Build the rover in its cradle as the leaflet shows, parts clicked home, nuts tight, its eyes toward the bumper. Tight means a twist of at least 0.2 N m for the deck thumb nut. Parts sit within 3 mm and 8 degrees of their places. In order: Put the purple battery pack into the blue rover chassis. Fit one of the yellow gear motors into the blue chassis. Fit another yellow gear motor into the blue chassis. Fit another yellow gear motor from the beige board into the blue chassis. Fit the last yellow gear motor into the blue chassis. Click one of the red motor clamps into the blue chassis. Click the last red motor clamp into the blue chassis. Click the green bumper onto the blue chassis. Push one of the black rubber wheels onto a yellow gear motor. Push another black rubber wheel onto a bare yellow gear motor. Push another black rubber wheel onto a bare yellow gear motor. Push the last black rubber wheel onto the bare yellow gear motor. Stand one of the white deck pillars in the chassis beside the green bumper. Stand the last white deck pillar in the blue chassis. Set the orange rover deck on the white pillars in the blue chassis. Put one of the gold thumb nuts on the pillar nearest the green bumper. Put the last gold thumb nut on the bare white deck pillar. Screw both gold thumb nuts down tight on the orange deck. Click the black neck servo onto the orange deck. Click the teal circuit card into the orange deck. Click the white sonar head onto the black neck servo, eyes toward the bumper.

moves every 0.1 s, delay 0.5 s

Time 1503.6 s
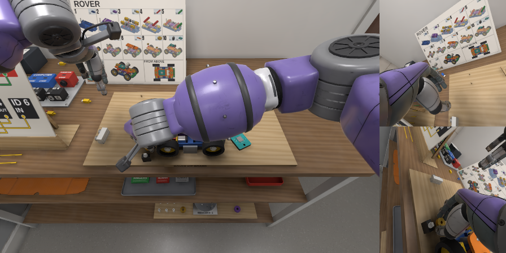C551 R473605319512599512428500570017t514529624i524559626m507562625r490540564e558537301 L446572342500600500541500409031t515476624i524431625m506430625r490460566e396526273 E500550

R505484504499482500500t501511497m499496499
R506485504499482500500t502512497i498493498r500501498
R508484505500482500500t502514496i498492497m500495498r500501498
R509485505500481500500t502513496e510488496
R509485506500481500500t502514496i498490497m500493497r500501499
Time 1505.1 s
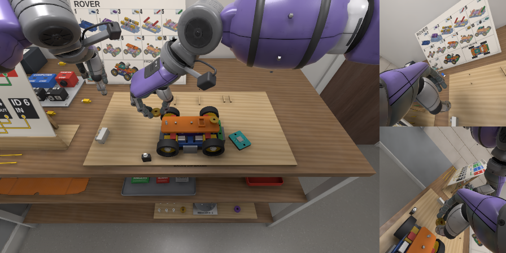C550 R483577326497598517401500483016t515529624i524559626m506562625r490543555e576525298 L446572342500600500541500409031t515476624i524431625m506430625r490460566e396526273 E500550

R503518502500491500500
R501512501t501510498i499493498m500496499
hold
hold
hold
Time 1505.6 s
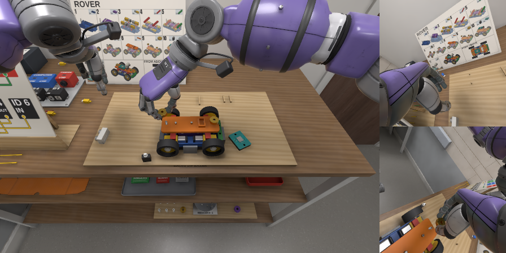C550 R486583328492598515412500453016t515529624i524559626m506562625r490543555e573533299 L446572342500600500541500409031t515476624i524431625m506430625r490460566e396526273 E500550

hold
R501501499
R502503499499500501500
R501505500
R500505500500500501500
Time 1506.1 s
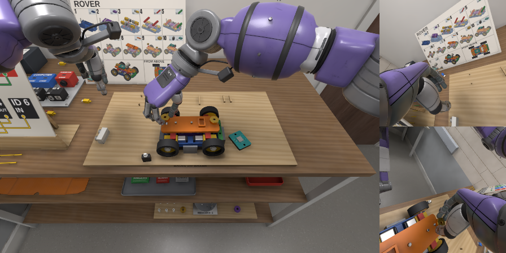C551 R487587328491598515415500448017t514528624i525559626m506562625r490543555e572535299 L446572342500600500541500409031t515476624i524431625m506430625r490460566e396526273 E500550

R500504500
R500504500
R500503500
hold
hold
Rt502509498i499495498m500497499
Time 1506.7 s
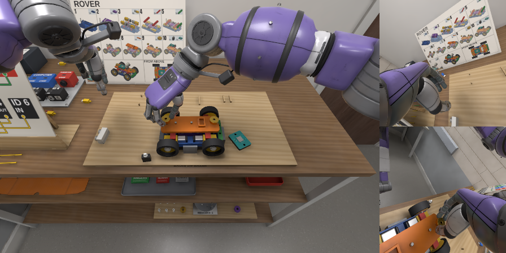C551 R487588328490598514415498448017t514528624i525559626m506562625r490543555e573536298 L446572342500600500541500409031t515476624i524431625m506430625r490460566e396526273 E500550

Rt501503500i500498500m500499500
R500499500t500499500i500501500m500501500
Rt500499500i500501500m500501500
Rt500498500i500502500m500502500
Rt500498500i500503500m500503500
R500498500t500495500i499507500m500506500r500499502
R501495500t500496500i499509499r500499505 L502499499
R504487500499501499500t500499500i499507499m500503500r500499506 L515492495
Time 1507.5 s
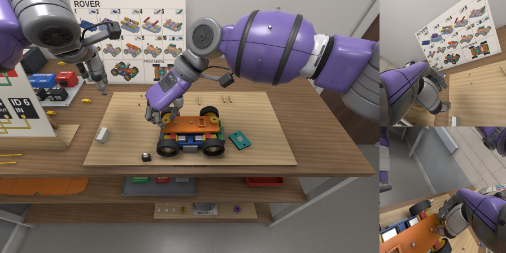C550 R487589328489598514415498448019t515527625i525560626m506563626r490543555e573537298 L446572342500600500541500409031t515476624i524431625m506430625r490460566e396526273 E500550

R510480500r500499505 L530487491e515490515
R525479502497503498500t501502500i500501500r500499505 L543495486e523492522
R539484503495505497500t501501500m500501500r500499504e525488492 L548510484e528500524
R546493503493506496500r500499503e528493489 L550522484e530507526
R547500503493506496500r500500502e527497488 L549527485e533510526
R545510502493506496500e524503488 L547530485
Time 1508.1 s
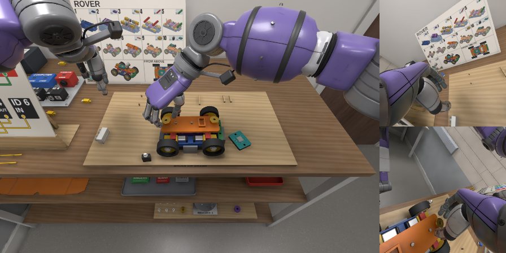C551 R488587328490599514414499449031t514523625i524569626m506569625r490542560e574536298 L448571341500600500541500409031t515476624i524431625m506430625r490460566e397525274 E500550

R540516502494505496500e520506489 L543529485
R528519502496504497500e512508493 L531527489
R515520501e507508496 L519526493
R505512500 L507515498
L502506499
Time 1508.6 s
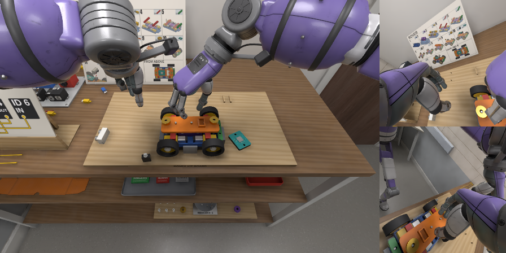C551 R509581329497600505410499457031t515524625i524570626m506570626r490540566e588532293 L475578333500600500541500409031t515476624i524431625m506430625r490460566e415527290 E500550

R500500500
hold
hold
hold
R499501500t500506500i500494500m500495500 L500502500t500496500i500504500m500505500
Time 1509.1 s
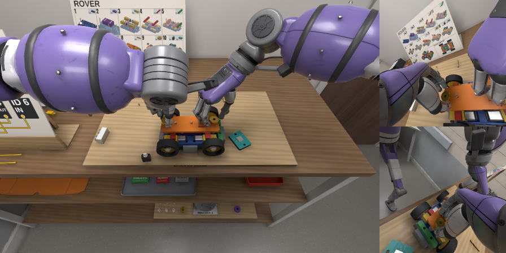C551 R520588329500600500408500461031t515524625i524570626m506570625r490540566e592534290 L487589329500600500541500409031t515476624i524431625m506430625r490460566e423532294 E500550

R500503500 L500503501
Rt500506500i500494500m500495500 Lt500496500i500504500
R500501500500504500500t500500499i500494500m500495500 L500501500500504500500t500501500i500504500m500505500
R499501501500522500500i500494500m500495500 L500500500500522500500i500504500m500505500
R499501501500541500500i500494500m500495500 L500500500500541500500i500504500e467494482
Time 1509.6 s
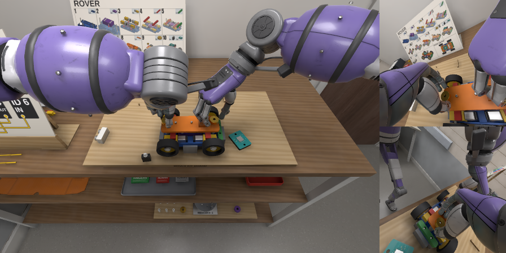C551 R520589329500600500408500461031t515524625i524570626m506570625r490540566e592534290 L487589329500600500541500409031t515476624i524431625m506430625r490460566e423532294 E500550

R500500500500549500500t500502500i499498500m500500499 L500500500500549500500i500504500m500505500
R501499500500547500500t500507499i499496499m500498499r500500499 L500500499500547500500i500504500m500499500
R501499501500543501500t501513497i498495497m500496497r500500497e514480488 L500500500500543499500t500499500i499500500m500501500e473495480
R500499501501541501500t502515496i499493497m500493497 L500500500500541499500t500494499i499502499m500502499r500500499
R500499500500539500500i498492497r500500497e504493496 L500500499499540499500t501488498i499505498m500506498r500500497e487489489
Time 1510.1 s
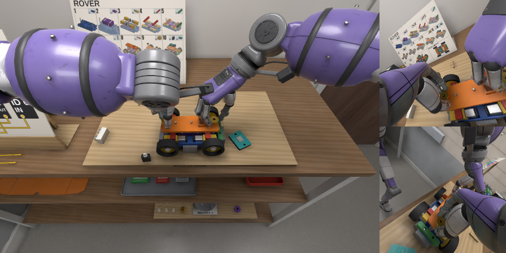C551 R520590329501600500402501480020t515526624i524561626m506562625r490540566e594534289 L487589329500600500523500403022t515475624i524437625m506438625r490460566e420533292 E500550

R500499500500538500500i498491497m499492497r500500497 L500500499499539499500t501486497i499507498m500506497
R500499500500539500500 L500500500500539499500i499508498m500507497r500500497
R500499500501540500500r500500497 L500500500500539499500t500487497i499509498m499508497r500500497
R500499501501540500500r500500497 L500499500500539500500i499509497
R500499501501541500500e478502517 L500499500500541500500r500500497e511523509
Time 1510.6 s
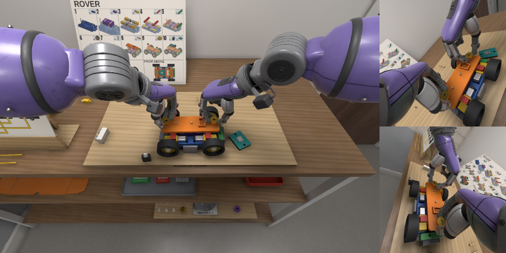C550 R520590330501600500418501557017t515529624i524560625m507562625r490541563e604526282 L487590329499600500446500416019t515473624i523438625m506440625r490460565e405530283 E500550

R500499500500543500500t501514496r500501497 L500500500500543500500r500499497
R501499500500548500500e465502522 L499500499500548500500
R501499500500546500500t500510497i499494498m500496498r500501499 L500499499500546500500t500491498i499506498m500505498r500500499
R500497500500522499500t500503500i500498500m500499500r500499501 L500498499500523499500t500498499i500502499m500502499r500501501
R500496500500493499500t500499500i500501500m500501500 L500497500500493500500t500501500i500499500m500499500
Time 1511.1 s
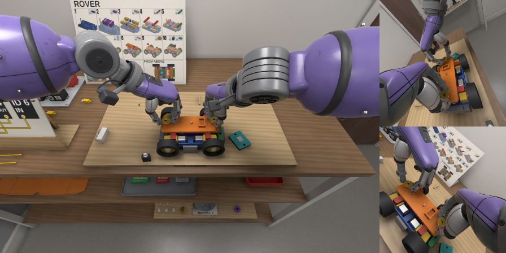C551 R520590330500600500480500598017t515529624i524560625m506561625r490541559e597529287 L487590329499600500403499477017t516472624i524439625m506441625r490460560e405532282 E500550

R500496500500468500500i500502500m500501500e526491486 L499497500500468501500t500501500
R500499499500455500500t500499500i500503500m500502500r500500501 L499498500500455501500t500502500i500498500m500499500r500500501
R500500499500453500500t500498500i500503500m500502500 L499500500501452500500t500503500i500498500m500498500e477484483
R500500499500456500500t500495500i500506500m500506500r500500502 L500500501501455500500t500505500i500493500m500493499r500500502
R500500500499457501500t500496500i500506500r500500504e521493483 L500500500501457499500t500503500i499494500m500492499r500500504
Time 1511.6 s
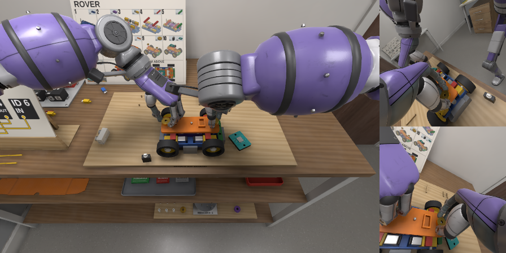C551 R520590330500600500527500596019t515527625i524561626m506562625r490541558e587530293 L487590329500600500403500525019t515472624i524438625m506440626r490460559e412538287 E500550

R500500500499459501500t500499500r500500506e514489488 L501499500501460499500t500501500i499496500m501494500r500500505e494498495
R500500500500460501500m501502500 L501499500501461499500t500499500
R500500500500461501500r500500504 L500500500500461500500r500500503
R500500500500461501500i500501500 L500499501501461500500
R499500501500462501500 L500500500501462500500e517502514
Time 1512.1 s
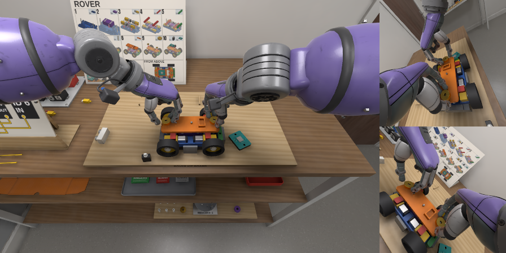C551 R520589330501600500452501588029t515523624i524567626m506567625r490540560e601527284 L487590329499600499414499448029t515477624i524433625m506433625r490460561e403531281 E500550

R499500501500459501500e490529509 L501500500500459500500
R500500500500454500500e483536513 L501500500500454500500
R501501499500451500500t500503500i500497500m500497500 L500500500500451500500t500497500i500503500m500503500
R500502499500460501500t500505500i500494500m500495500 L500501500500460501500t500495500i500506500m500506500
R499502499500472500500 L500503499500473501500
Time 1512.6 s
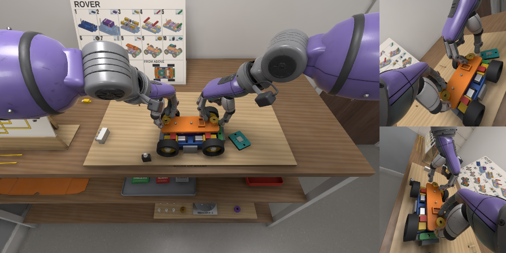C550 R520589330501600500406501535030t515524624i524569626m506569625r490540566e603527283 L487589329500600500468500405031t515476624i523431626m507430626r490460566e406533284 E500550

R500503499500486499500t499505500i500494500m500495500 L500503499500486501500t500501500i500506500m500506500
R499501500500495499500t499499500i500494500m500495500 Li500506500m500506500
Ri500494500m500495500 Lt500501500i500506500m500506500
Rt500503499i500498499m500500499 Li500506500m500506500
Rt501511498i499498499m500499499r500500499 Lt501494499i500503499m500502499
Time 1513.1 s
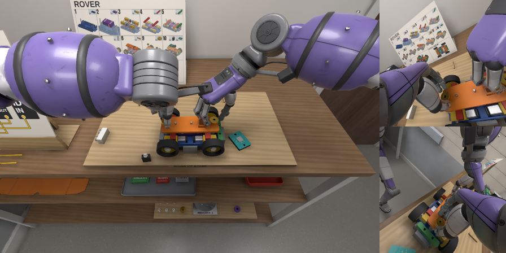C551 R520590329499600500406499465023t516527625i524564626m507565625r490540566e593539289 L487590329501600500537500407024t515474625i523435626m507435626r490460566e421536293 E500550

Rt501517496i499496498m499497498r500500497 Lt501488497i499504497m499504497r500500497
R500500501t501518495i499494498m499494498 Lt502483496i499506497m499505496
R500500501i499493498r500500497 Lr500500497
Ri499492498m500493498r500500497 Li499508498m500507497r500500497
Rt500515496i498492497 Lr500500497
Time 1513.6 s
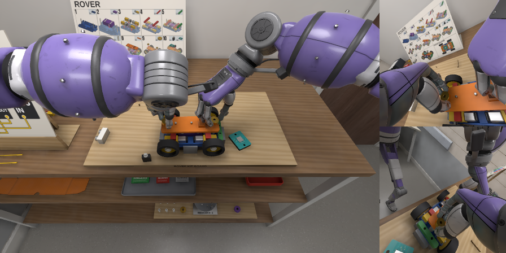C551 R520590329500600500408500461020t515526625i524560626m507562625r490540566e591539290 L487590329500600500542500409020t515476625i524441626m507441626r490460566e423536294 E500550

Rm500493497r500500497
Li498508497r500499497
R500500501500512500500r500501497 L500500501500512500500
R500500501500533500500e524494485 L500500501499533500500e472493486
R500500501501546500500 L500500500500546500500r500499498
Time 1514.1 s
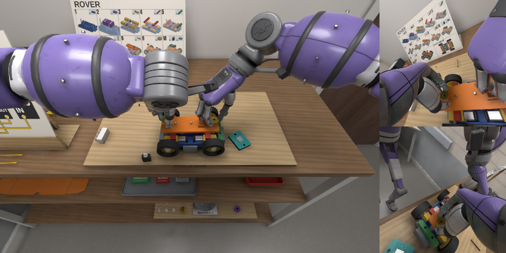C550 R520590330500600500408500461017t516529624i524561626m506562625r490541561e591539290 L487590329500600500541500409018t515473624i524440626m506440625r490460562e423536294 E500550

R500500501501548500500i499493498r500501498 L500500500500547499500
R500500501500546501500e520485485 L500500500500546499500t499486496r500499498e469494478
R500500501500544501500 L500500500500544499500
R501500501500543500500e507495494 L500500500500543500500e482489486
R501501501500543500500 L499501500499543500500
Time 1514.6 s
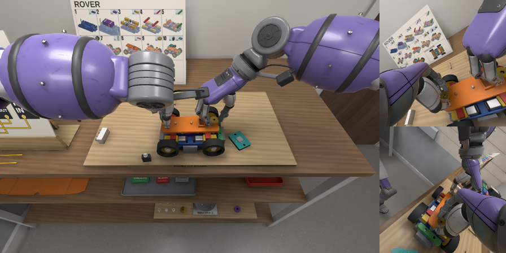C550 R520590330501600500400501498017t515529624i523561625m506562625r490541558e599537286 L487590329500600500504500400017t517473624i524441625m506441625r490459558e414534289 E500550

R501500501500542500500 L499500500499541500500
R500500501501542500500 L499500500500541499500t497487497i498509497m500506498r500499499
R500500501501542500500 L499500501500542499500
R500500501500544500500e477503518 L499500501500544499500e510521508
R501500501500545500500 L499500500499545500500
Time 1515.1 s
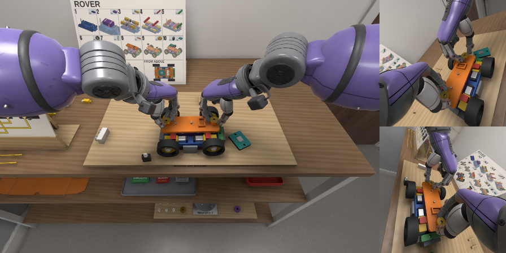C550 R520590330501600499428501570017t515529624i524561625m506562625r490542556e604533281 L487590329499600500432499427017t517472624i524440625m506441625r490458556e403530281 E500550

R501500501500549500500 L499501500499549500500
R501500501500545500500t501510497i499495498m500495498r500501500e465505520 L500500500499545500500t499492498i499506498m500505498
R500498500500520499500t500503500i500499500m500499500r500501500 L500498500499520500500t500499500i500502500m500502500
R500497500500489499500t500499500i500501500m500501500r500499500 L500497500500490500500t500501500i500499500m500499500
R500498500500466500500i500502500m500502500r500499500 L500498500500466501500t500501500i500499500
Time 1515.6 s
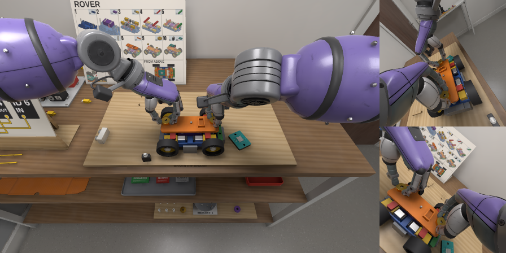C550 R520590330500600500497500600017t515529624i524561625m506562625r490542556e595535289 L487590329500600501400500494017t516471624i524439626m507440626r490457555e406536284 E500550

R500499500500453500500t500499499i500503500m500503500e537493478 L500499500500454500500t500502499i499498499m500498499
R500499500500452500500t500499499i500503500m500503500 L500499500500452500500t501502500i500498500m500498499
R500499500500454500500t500496499i500507500m500505500r500499502 L499500500500454500500t500505500i500492500m500492499r500501503e483484487
R500500499500456501500t500497500r500499505e521491483 L500500500500456499500t500503500i500493500r500502506
R500501499500456501500t500499500m500503500r500500507 L501500500500457499500t500501500i499495500m500495500r500502508e498499498
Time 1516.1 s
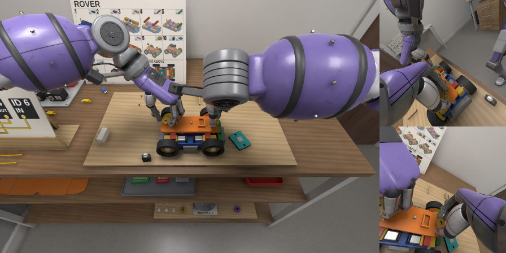C551 R520589330500600500512500599021t515526625i524562625m506563625r490542556e591536291 L487589329499600500400499509021t515473625i525438626m507437626r490457555e409538285 E500550

R500500500500455501500r500499506 L501499500500456499500t500499500m500499500r500502506
R500500500499457501500r500499505 L500500501500457500500r500501505
R499499501500458501500 L500499501501458500500i500501500m500501500
R499499501500458501500r500500502e491515507 L500500501501457500500e521504517
R499500500500453501500e482525513 L500500500500452500500
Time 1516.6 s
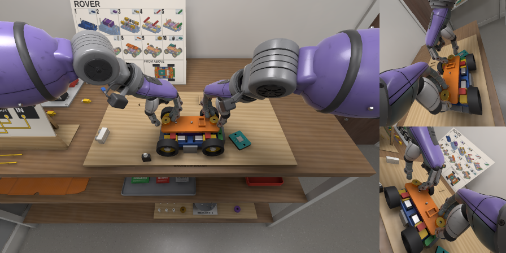C550 R520589330502600500437501577030t515523624i524569625m506568625r490541560e604531282 L487589329500600500425499434032t515477624i524431626m507430625r490459561e402532280 E500550

R500501499499448501500t500501500i500499500m500499500 L500500500500448501500t500498500i500503500m500502500
R499501499500454501500t500504500i500495500m500496500 L500501500500455501500t500495500i500506500m500505500
R499502500500469501500 L500503500500470501500i500506500
R499502500500484500500t500504500i500495500m500496500 L500503499500484501500t499496500i500506500m500505500
R500501500500494499500t500503500i500495500m500496500 L500502499500494501500t500501500i500506500m500505500
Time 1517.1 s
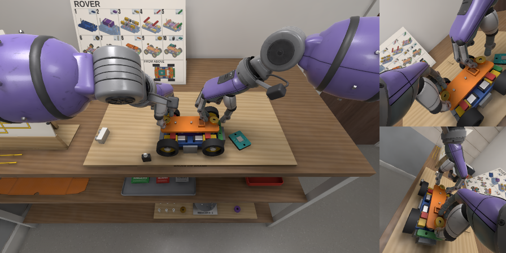C550 R520589330501600500402501519030t515524624i524569625m506569625r490540565e603534283 L487589329501600500484500401030t515476624i524431626m507430625r490460566e408535285 E500550

Rt500499500i500495500m500496500 L500501500i500506500m500505500
Rt500498500i500497500m500496500 Lt500497499i500502499m500501499
R500500500500502500500i500500499m500495500 L500500500499502500500t501491498i499504498m499502498r500500499
R501501500500518500500m500495500e515495492 L500500500499518500500t501485496i499505497m499504497r500500497e485493493
R501501501500539499500t500502500i499497500m500499500 L500500500500538500500i499507498m499505498
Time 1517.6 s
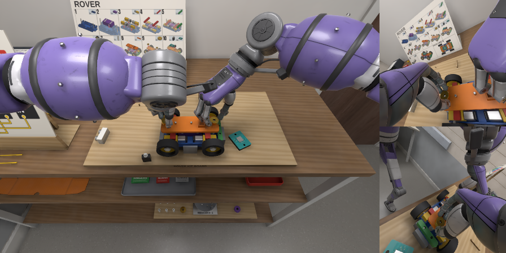C550 R520590330499600500408499461022t515527624i524564625m506564625r490540566e592541290 L487590329501600501541500409021t515472625i524438626m507436625r490460566e422538293 E500550

R501500501500549500500t501508498i499494499m500498498r500500499 L500500500500548500500t500489497i499505498m500504499r500500497
R501499500501549501500t501513497i499492498m500494496r500500497 L500500500500549500500t500488497i499506498m500504499r500500497e465494477
R501500500501546501500t502514496i499492497m499492496 L500500500500546500500t500487497i498507497m500505498
R501500500500544500500t502513497r500500497 L499500500500544499500r500500497
R500499500500543500500r500500497 L499500500500544499500r500499497e484487487
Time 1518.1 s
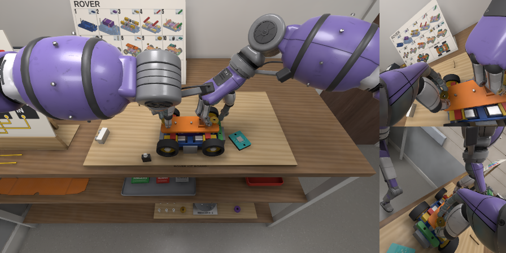C551 R520590330501600500401501486021t515526624i524563625m506561626r490540566e596539287 L487590329500600500517500401017t516471624i524440625m506438624r490460563e416536290 E500550

R500499500500542500500 L499500500500543499500i499508498
R500499501501542500500r500500497 L499500500500542499500r500499498
R500499501501542500500 L500500501500541499500
R500499501501542500500i498492498m500494498r500501497 L500500501500541499500
R500499500500542500500 L500500501500542500500t499487496m500506498r500499499e514523510
